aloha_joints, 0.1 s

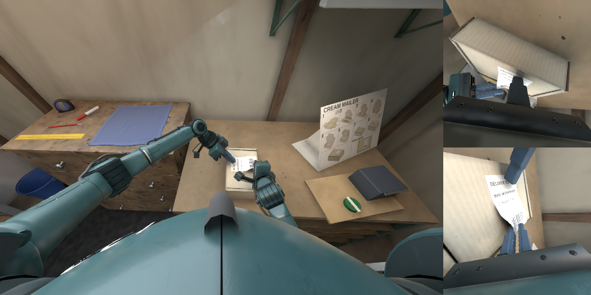R joints -11 6 -23 118 155 55 -58, 451 -141 94, 83 -3 -55, 55 -2 83, 8. L joints 52 14 -65 63 92 -67 -53, 490 -46 87, -16 -67 -72, 98 -1 -22, 0. Torso joints 481. Base. Head 0 49. Camera 106 0 606, 66 0 -75, 0 -100 0
[0.910, 0.238, -1.129, 1.105, 1.606, -1.165, -0.924, 0.00, -0.190, 0.112, -0.403, 2.055, 2.702, 0.957, -1.018, 0.07, 0.481, 0.000, 0.000, 0.000, 0.000, 0.850]

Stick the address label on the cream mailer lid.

[0.907, 0.233, -1.134, 1.094, 1.603, -1.165, -0.927, 0.00, -0.190, 0.111, -0.402, 2.051, 2.701, 0.955, -1.016, 0.12, 0.480, 0.000, 0.000, 0.000, 0.000, 0.850]
